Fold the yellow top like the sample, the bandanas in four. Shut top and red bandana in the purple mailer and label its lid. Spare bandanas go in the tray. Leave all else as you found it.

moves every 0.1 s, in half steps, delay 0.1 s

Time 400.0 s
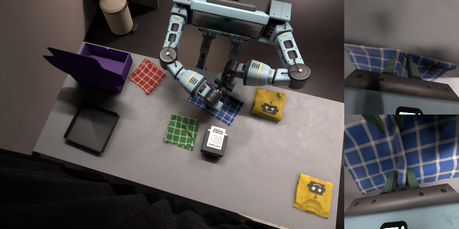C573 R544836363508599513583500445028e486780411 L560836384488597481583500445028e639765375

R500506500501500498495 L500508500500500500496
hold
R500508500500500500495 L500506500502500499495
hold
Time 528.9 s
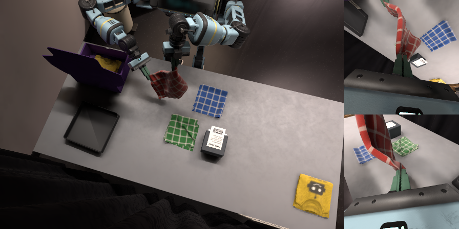C573 R459798390547554430426481435002e378766483 L495751379489591460598517510002e566740416

R496498501502502506500 L505508496498516494500
L503504497499508496500
hold
hold
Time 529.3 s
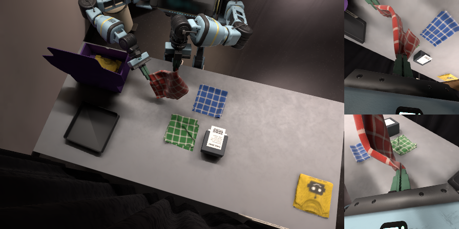C573 R458797390544556430427478436002e379765483 L497753379488591459599511497002e568740416

hold
R498500499499500502500 L502502499499504498500
R496500501 L504506499497510497500
R494498502499500504500 L508508498496516495500
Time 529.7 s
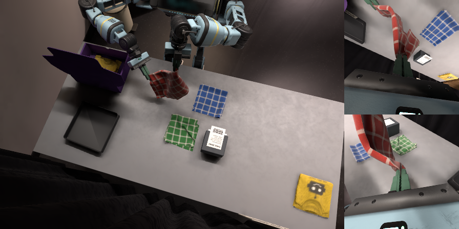C573 R458797390544556430427478436002e379765483 L497753379489591459599511496002e568740416

R490496503500500508500 L510510497496520493500
R488494503499500511500 L512512497493524489500
R488494503499502511500 L512516497492526488500
R487496504499502511500 L513518496492528488500
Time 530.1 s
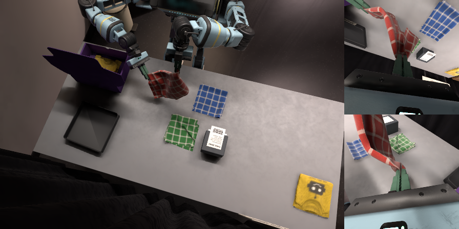C573 R456797391541558430428474436002e379764484 L499755378488590458598504481002e571742415

R487496504499500513500 L513518494492530488500
R487496504499500513500 L513518494492532488500
R487496504499502513500 L513520496492530488500
R487496504499502513500e501484504 L513520496492530488500e527508499
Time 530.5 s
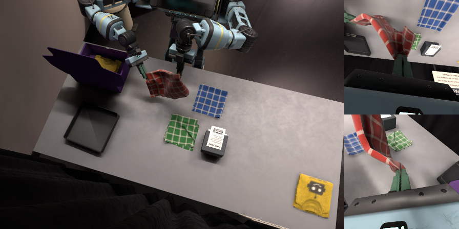C573 R453796392536561429430467436002e379762484 L501759377487588455592493460002e576745414

R488494503499500513500e500482506 L511520495492530488500
R488494503499500511500 L512518497492530488500
R486496502499500511500 L512522497492530488500
R486496502499500513500 L512522497492532488500
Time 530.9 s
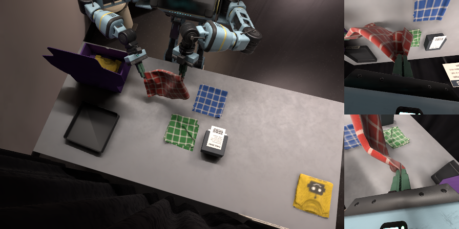C573 R451794393530563429433461437002e379759485 L504764377485587453579482442002e581747413

R488496503499502513500 L512522497492532488500
R489494505499502513500 L512522497492530488500
R487494504499500513500 L512522497490530488500
R487494504499500511500 L510522497490530486500
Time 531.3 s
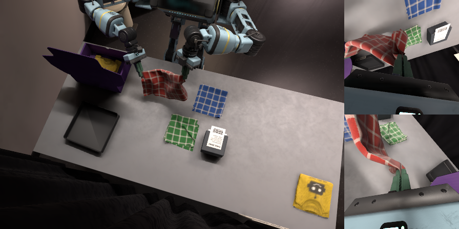C573 R448794393523565428436454438002e379757486 L506768376482586452561472426002e586751413

R488496503499500511500 L512522497492530486500
R488496503497500513500 L510522497492530488500
R488496501498498517500 L510524497489528489500e526510503
R488494503500496521500 L510524497486528487500
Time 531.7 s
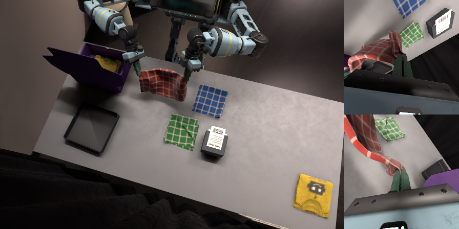C573 R445793394518567427441448438002e379756486 L509773375480585451540461417002e590754412

R487496504500494523500 L510524497484528488500
R487496504500492523500 L510526499482526488500
R488496503500492523500e506480500 L510526499480526489500
R488496503500492523500e510480497 L508526500480526489500
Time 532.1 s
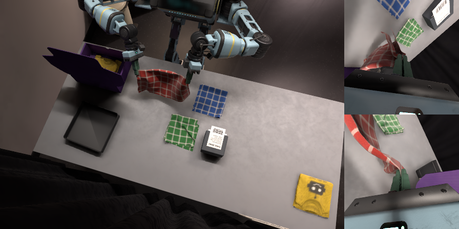C573 R442791395510569428453439436002e380753486 L511779375477581445519449416002e596757413

R488494503501492525500e505496495 L510528499482526488500
R488496503501492525500e502510491 L508528500482526488500
R488496501500494523500e502504493 L508526500483524490500
R490496501499494519500e505492496 L508524500485522490500
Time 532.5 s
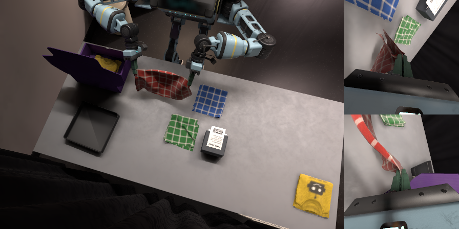C573 R440790395502570429468433433002e381752486 L513785375472575440497437423002e602761414

R492496502500494516500 L506520500487518491500
R495498504501496512500 L504514501490514494500
R496500501500498508500 L502512501495510495500
hold
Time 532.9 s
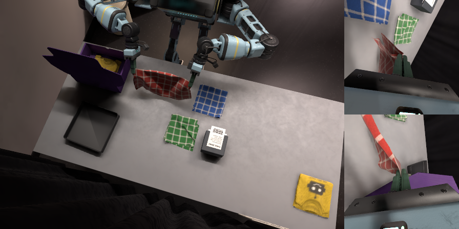C573 R438790396496570429479430432002e382750485 L514789375468571437483430431002e606764416

R500500500
hold
L500500500498500501500
hold
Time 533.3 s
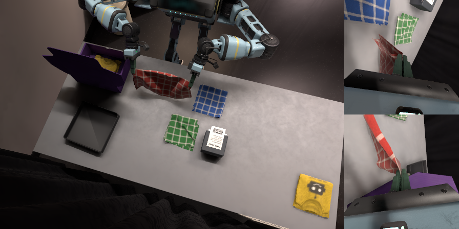C573 R438790396495570429481429432002e382750485 L514790375468570437481430432002e607764416

hold
hold
hold
hold
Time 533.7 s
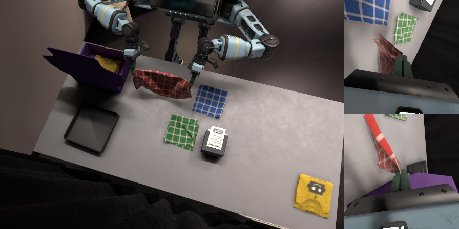C573 R438790396495570429481429432002e382750485 L514790375468570436481429432002e607765416

hold
R496504493499498502500 L500502492
R492508486 L500508484498500501500
R491514482496500501500 L499516480496500501500
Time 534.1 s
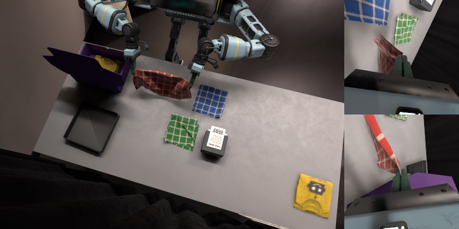C573 R437790395495570428481429432002e382750485 L514790374468570436481429432002e607765416

R494522485496500501500 L499522480494500502500
R497532497496500501500 L502532493
R503540510 L504540507
R506534523 L506534523
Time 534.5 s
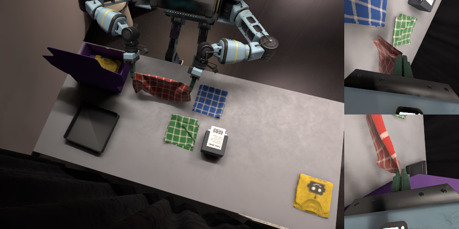C573 R436795393494568427482427434002e381753484 L514795371467568434481427434002e607768416

R509524533 L509524533
R510514545e492500515 L514516544e518500505
R512512551e494496516 L514512550e519496507
R514512550502500499500 L514512550502500499500
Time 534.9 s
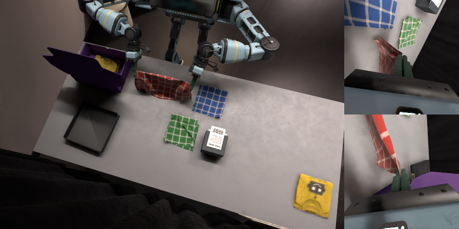C573 R438801399494568426482427434002e380756486 L516801378467568434481427434002e610770417

R513518546504500499500 L513518546504500499500
R512522542506500498500 L512522542506500498500
R511528540510500497500 L513528540510500497500
R511534539512500497500 L512534536512500497500
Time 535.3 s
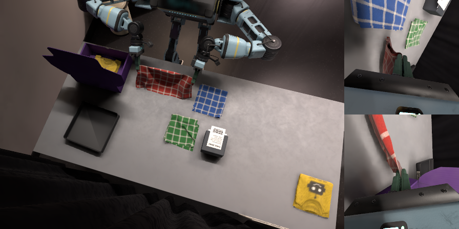C573 R441804410495569428482428433002e378757488 L519804388467569436481428433002e613771418

R510536535510500499500 L510536535510500497500
R509538533510500499500 L509538533510500497500
R509540533512500497500e499506498 L509540531512500497500
R509540531513500496500 L508540529513500496500
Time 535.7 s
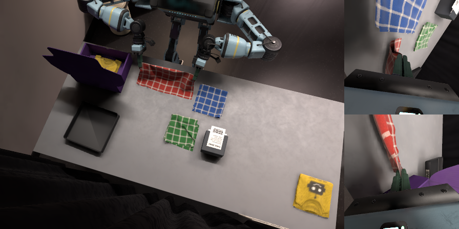C573 R443812417496575433480434427002e377759488 L521812396469575441480434427002e614774418

R507540527513500496500 L508540529513500494500
R507542527515498496500 L507542527515500494500e499508498
R507544527515498496500 L507544525515500496500e500510500
R506542523513500496500 L506544523513500496500e500514500
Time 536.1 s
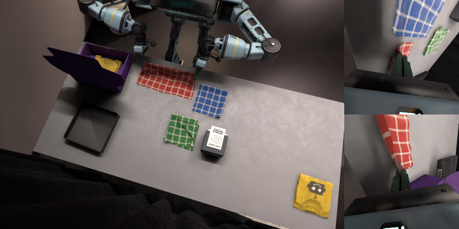C573 R445821424498581441479442421002e377762488 L523821402472581449478443421002e614777418

R506542521513500496500 L506544523513500496500
R505538517513500496500 L505538517512500497500
R504532513510500497500 L504532513510500497500
R503524510508500498500 L503524510508500498500
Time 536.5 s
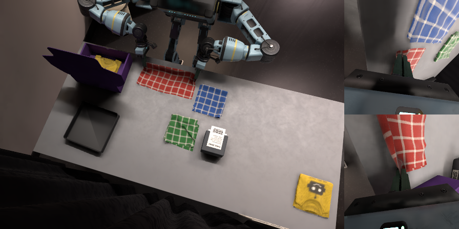C573 R446830428501586450477451416002e377765486 L524830406474586457477451416002e614780418

R502516508506500498500 L502516506506500498500
R501508504 L501508504
hold
hold
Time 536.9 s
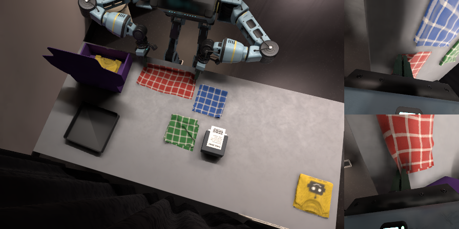C573 R446834430502588453477455414002e377767486 L524834408475588460476455414002e614782418

hold
R501500504504500499500e502492499 L501500504504502499500
R503500510508500498500e504488499 L502500508508502498500
R504500513512500497500 L504500513512500497500
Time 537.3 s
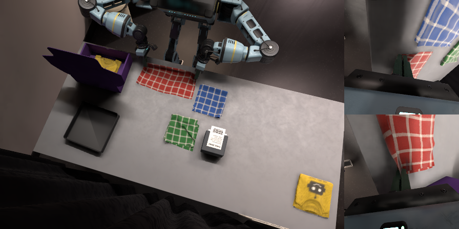C573 R446834430502589455477456413002e377766486 L525834409475589462475456413002e614782418

R504500515513500496500 L505500517513500496500
R503500518513502496500 L503500518513500496500
R503500518513502496500 L505500517513500496500
R504500515512500497500 L504500515512500497500
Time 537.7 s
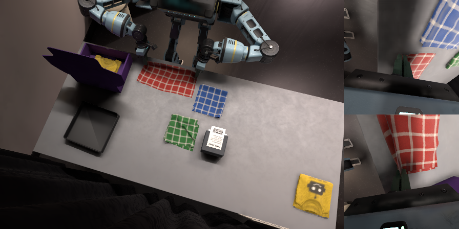C573 R447834434504593463475465410002e377765486 L525834412477593471475465410002e614781418

R503502512510500497500 L503500512510500497500
hold
hold
hold
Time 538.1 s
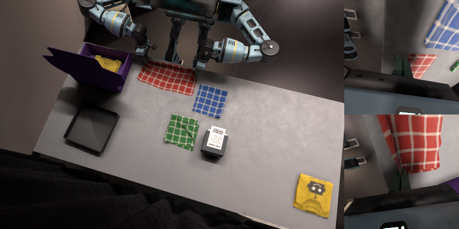C573 R448834436506595468474471408002e377764486 L526834414479595476474471408002e614781418

R500500500500500500510 L500500500500500500510
R501500502502500499508 L502500499502500499508
R501498502 L502500501
R501496502502500499506 L503498503502500499504
R502494506504500499500 L502496506504500499500
